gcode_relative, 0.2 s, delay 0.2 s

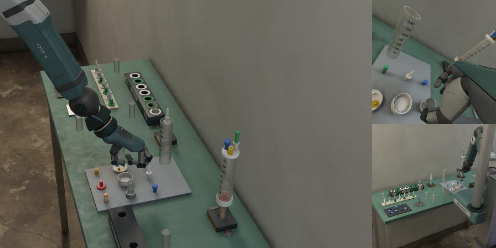R 628 -172 92, 0 0 -100, 95 -32 0, 17, tips 17 25 107, 17 69 108, 6 43 74. Base. Camera 497 -1267 980, 21 81 -56, 98 -21 6

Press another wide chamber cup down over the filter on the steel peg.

G91 G1 X12.6 Y-45.7 Z-3.6 A0.3 B0.0 C-3.4 S16.9
